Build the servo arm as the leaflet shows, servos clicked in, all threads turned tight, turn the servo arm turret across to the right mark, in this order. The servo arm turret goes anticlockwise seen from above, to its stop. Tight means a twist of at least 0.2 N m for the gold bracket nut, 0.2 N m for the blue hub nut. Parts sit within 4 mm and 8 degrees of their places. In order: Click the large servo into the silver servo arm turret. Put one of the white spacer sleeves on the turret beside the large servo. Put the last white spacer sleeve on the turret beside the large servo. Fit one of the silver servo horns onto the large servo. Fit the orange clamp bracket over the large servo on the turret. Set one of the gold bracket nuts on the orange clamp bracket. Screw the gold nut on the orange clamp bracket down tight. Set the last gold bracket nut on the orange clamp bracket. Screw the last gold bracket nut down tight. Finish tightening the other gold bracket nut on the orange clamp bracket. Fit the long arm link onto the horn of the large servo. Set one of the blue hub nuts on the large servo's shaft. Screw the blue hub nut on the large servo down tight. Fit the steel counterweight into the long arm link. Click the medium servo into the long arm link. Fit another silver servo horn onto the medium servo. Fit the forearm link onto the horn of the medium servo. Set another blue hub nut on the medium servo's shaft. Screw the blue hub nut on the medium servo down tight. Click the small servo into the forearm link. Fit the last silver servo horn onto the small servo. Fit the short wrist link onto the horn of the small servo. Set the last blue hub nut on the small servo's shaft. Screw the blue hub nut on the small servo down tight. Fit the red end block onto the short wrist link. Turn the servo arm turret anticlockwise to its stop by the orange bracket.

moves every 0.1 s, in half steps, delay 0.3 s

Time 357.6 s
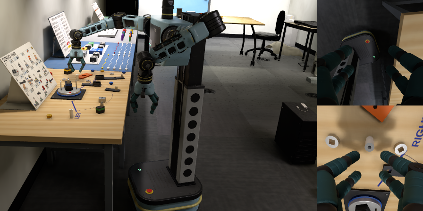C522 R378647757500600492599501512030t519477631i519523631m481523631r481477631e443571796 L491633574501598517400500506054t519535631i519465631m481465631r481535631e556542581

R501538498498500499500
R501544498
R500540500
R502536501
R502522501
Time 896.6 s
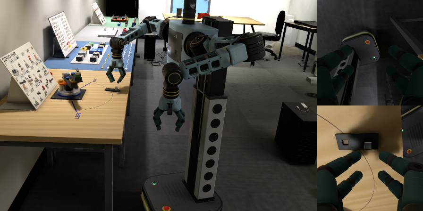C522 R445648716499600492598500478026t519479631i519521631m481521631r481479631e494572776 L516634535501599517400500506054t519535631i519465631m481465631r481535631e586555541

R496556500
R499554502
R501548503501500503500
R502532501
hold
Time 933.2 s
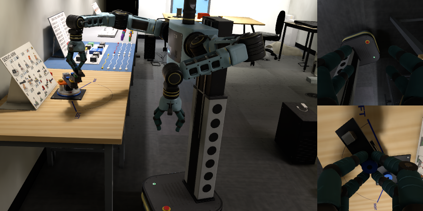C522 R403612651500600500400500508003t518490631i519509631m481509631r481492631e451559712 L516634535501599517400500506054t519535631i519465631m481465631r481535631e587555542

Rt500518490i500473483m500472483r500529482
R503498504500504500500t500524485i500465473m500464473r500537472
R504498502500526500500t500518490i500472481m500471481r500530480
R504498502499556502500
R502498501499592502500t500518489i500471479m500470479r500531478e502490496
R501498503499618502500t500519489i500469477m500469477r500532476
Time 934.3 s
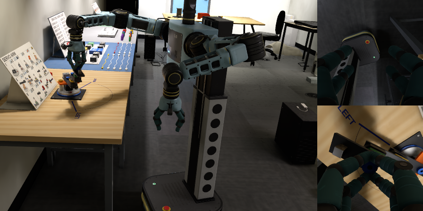C522 R403612651500600500423500564000t519496629i519503631m481503630r481496631e451558712 L516634535501599517400500506054t519535631i519465631m481465631r481535631e587555542

R501498503500644500500
R501498503500644500500e505488496
R501500503500646500500
R503500504500646500500
R503498504500646500500
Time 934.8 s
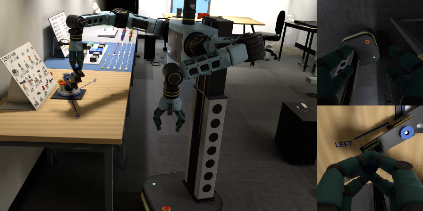C522 R403612651500600500504500600000t519497628i519504631m481502630r481496631e451557712 L516634535501599517400500506054t519535631i519465631m481465631r481535631e587555542

R503498504498644499500i500462468
R501498503500644500500
R503498504500644500500r500539467
R503498504500644500500
R503498504500646500500e504486493
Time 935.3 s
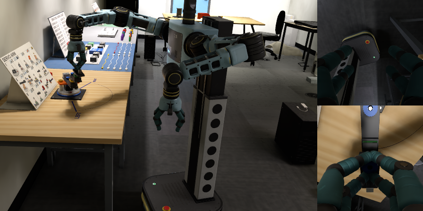C522 R403612651500600500592500539000t519497628i519505632m481503630r481495632e452555711 L516634535501599517400500506054t519535631i519465631m481465631r481535631e587554542

R501500503500646500500
R501498503497646501500
R501498503497644501500
R503498504498644499500
R503498504498640499500
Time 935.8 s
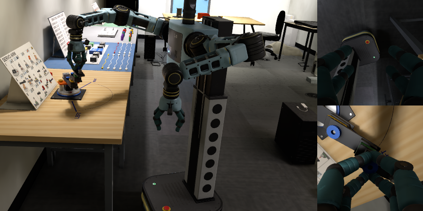C522 R403612651500600500587500451000t519497628i519505632m481503630r481494632e452552710 L516634535501599517400500506054t519535631i519465631m481465631r481535631e587554542

R503498504500626500500
R503498504500604500500
R503498504500568500500
R503498504500536500500
Rt500519489i500464472m500468475r500537471
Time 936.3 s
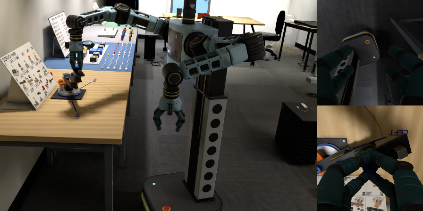C522 R403612651500600500496500400000t519497628i519505632m481503630r481494632e453550710 L516634535501599517400500506054t519535631i519465631m481465631r481535631e587554542

Rt500514493i500471480m500474483r500531479
Ri500470479
hold
Rt499511494i500474483m500477485r500528482
Rt499502498i500487491m500489493r500515490
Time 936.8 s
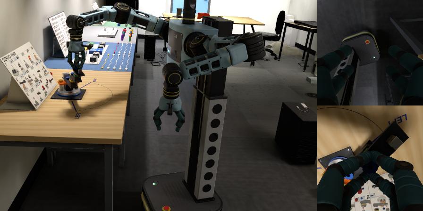C522 R403612651500600500466500406000t519498628i519505632m481503630r481494632e453550710 L516634535501599517400500506054t519535631i519465631m481465631r481535631e587554542

R501498503500486500500t499492502i500503498m500505499r500498497
R501498503500460500500t500489503i500508499m500510501r500492499
R501498503500426500500t500489503i500511501
R503500504500392500500t500492502i500510501m500508502
R503500504500372500500t500498501i500505501m500504501
R502500501500360500500i500501500m500501500e498508499
R502500501500356500500t500501500i500499500
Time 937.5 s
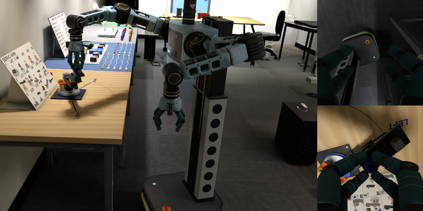C522 R403612651500600500478500402004t519489630i519509630m481509630r481490631e453550710 L516634535501599517400500506054t519535631i519465631m481465631r481535631e587554542

R502500501500354500500
R503498504500356500500
R503498504500356500500
R501498503502356501500
R501500503502354501500
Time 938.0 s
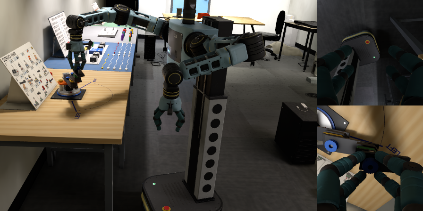C522 R403612651500600500571500430013t519486632i519515631m481514631r481486631e452552710 L516634535501599517400500506054t519535631i519465631m481465631r481535631e587554542

R501500503500354500500
R503500504500356500500
R503500504499356502500
R503500504499356502500
R501498503500354500500e499506497
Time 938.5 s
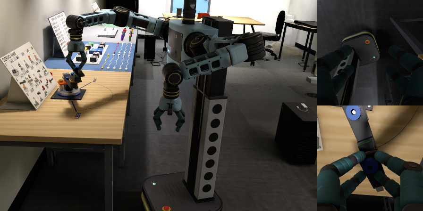C522 R403612651500600500597500524013t519486632i519514631m481514631r481486631e452555711 L516634535501599517400500506054t519535631i519465631m481465631r481535631e587554542

R502498501500354500500
R502498501500354500500
R504500502500356500500
R503500504500356500500
R501500503499356502500
